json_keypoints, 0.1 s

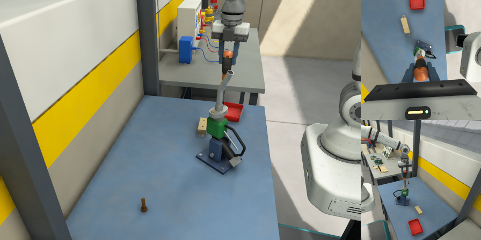R 463 -85 397, 0 0 -100, -100 5 0, 32. Base. Camera 383 816 744, 22 -81 -55, -97 -26 0
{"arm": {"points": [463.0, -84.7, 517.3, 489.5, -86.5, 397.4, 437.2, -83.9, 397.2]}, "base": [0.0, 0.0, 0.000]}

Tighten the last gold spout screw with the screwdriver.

{"arm": {"points": [464.2, -84.1, 514.1, 482.2, -96.8, 394.2, 446.3, -72.7, 394.1]}, "base": [0.2, 0.0, 0.000]}
